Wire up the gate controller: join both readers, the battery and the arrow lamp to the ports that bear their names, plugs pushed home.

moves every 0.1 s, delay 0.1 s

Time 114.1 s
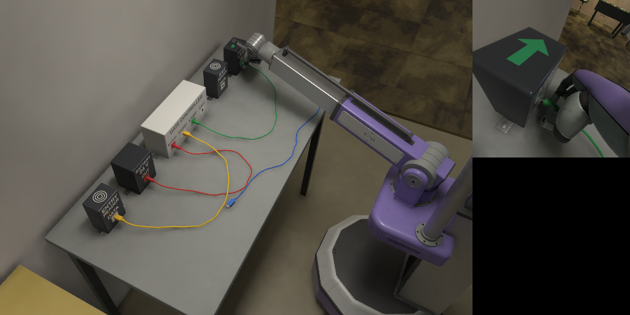C549 R510782625468594505537508592000t519537604i519557604m507533570r492529564l483531556e538739580

R493502503t502518487i504484489
R493502502t503520485i504483487
R494502501t503521484i504482487m500500499
hold
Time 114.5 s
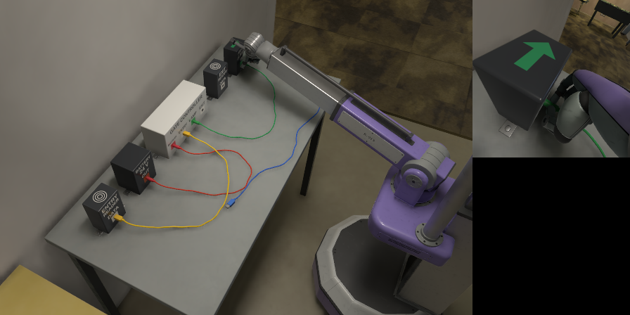C549 R508782626468594505538508592000t517537604i519556603m507532570r492529564l483531557e536739581

R496502501
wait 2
R500501500
R503500498
hold
R502500498
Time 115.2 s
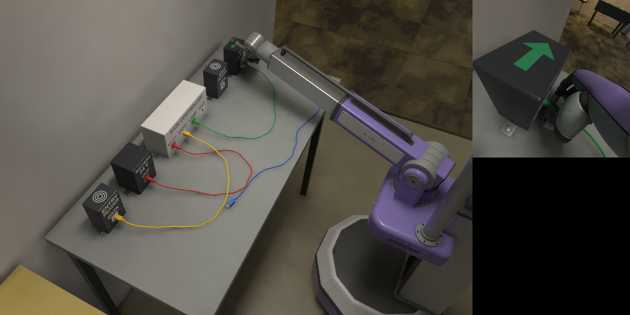C549 R509782626467594505538508592000t518537605i519556603m507532570r492529564l483531557e537739581

hold
hold
R501500500t501513492i502489493r500500499
R500500500t500501499i500499499r500500499l501500500
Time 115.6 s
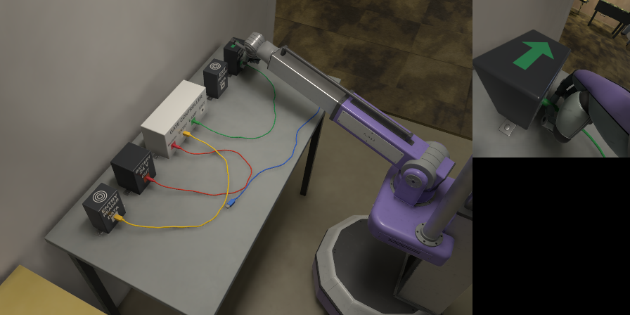C549 R509782626468594504537508592000t519537605i519556603m507532570r492529564l483531557e537739581

Rt500499500i500501500r499500500l499500500
Ri499501500r499500500l500500501
Rt500499500r499500500l500500501
Rt500499500i499501500r501500500l501500500
